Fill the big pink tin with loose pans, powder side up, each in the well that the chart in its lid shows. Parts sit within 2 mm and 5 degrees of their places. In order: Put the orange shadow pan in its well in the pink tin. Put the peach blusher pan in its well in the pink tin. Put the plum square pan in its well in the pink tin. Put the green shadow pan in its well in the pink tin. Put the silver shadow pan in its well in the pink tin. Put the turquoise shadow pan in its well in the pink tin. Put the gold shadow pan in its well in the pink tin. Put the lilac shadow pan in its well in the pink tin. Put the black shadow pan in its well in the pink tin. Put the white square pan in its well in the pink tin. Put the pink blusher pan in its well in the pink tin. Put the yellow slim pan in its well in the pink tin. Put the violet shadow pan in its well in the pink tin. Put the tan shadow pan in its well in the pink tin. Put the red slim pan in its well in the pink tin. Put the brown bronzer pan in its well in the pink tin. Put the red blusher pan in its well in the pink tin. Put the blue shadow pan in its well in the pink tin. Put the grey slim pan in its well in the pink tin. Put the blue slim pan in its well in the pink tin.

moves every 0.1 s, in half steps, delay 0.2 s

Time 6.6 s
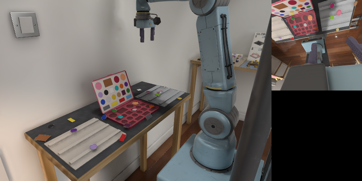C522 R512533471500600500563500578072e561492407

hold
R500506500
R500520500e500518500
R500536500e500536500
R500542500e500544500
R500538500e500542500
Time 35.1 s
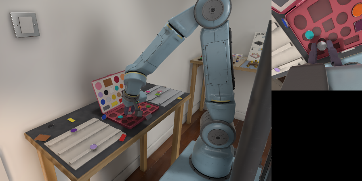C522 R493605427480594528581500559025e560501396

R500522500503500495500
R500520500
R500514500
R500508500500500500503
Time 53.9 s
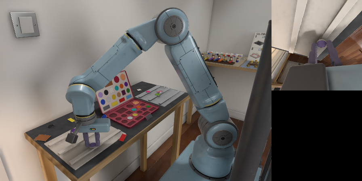C522 R462606378500600500600500503025e530511392

R531488586500504500500
R535496595500504500500
R535496595500506500500
R535496595
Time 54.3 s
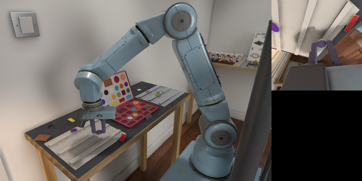C522 R468602394500600500600500500025e538507397

R535498595501504498500
R534500590500506500500
R531500583
R524506567500504500500
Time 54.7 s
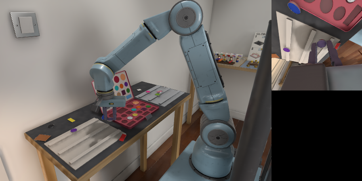C522 R475601414500600500600500497025e543506403

R513520539e498506522
R505524518
hold
R500502500
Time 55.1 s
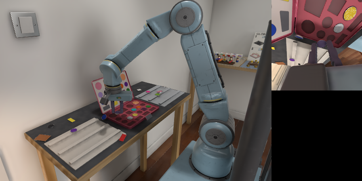C522 R480604426500600499600500494025e544506407

hold
hold
R500512500
R500524500501500498500
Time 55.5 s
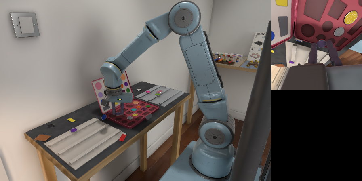C522 R480605426500600500600500494025e544506407

R499526502
R499520502
R502514501
R500510500500500500503
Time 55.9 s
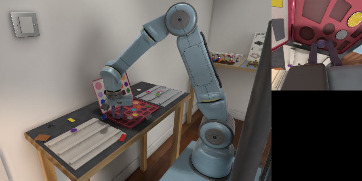C522 R480610427501600500600499494025e541508408

hold
hold
R500496500
R498494499
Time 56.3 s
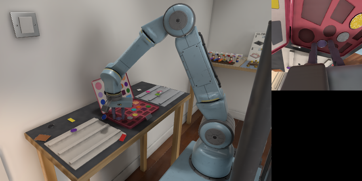C522 R480611427501600500600499494028e540508409

hold
hold
hold
R497480501500498500503
R488462500503496502500
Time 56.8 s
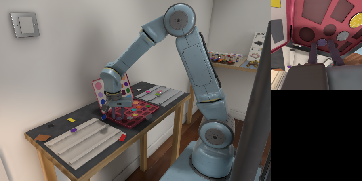C522 R480610427501600500600499494028e540508408

R455466493512484507500
R421486486520470513500
R398500481523460512500
R392504480521458508500
